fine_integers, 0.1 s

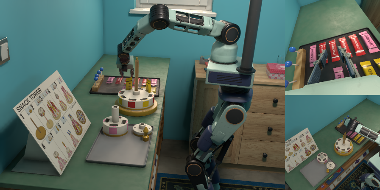R 601 -179 833, 13 -69 -71, -98 -18 -1, 45. Base. Camera 26 1716 1518, 22 -90 -39, -97 -25 2
60079,-17864,83250,19439,-16229,8012,4525,0,0,0

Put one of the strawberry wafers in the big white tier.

59998,-17804,81850,19441,-16229,8008,4226,1,-6,-1
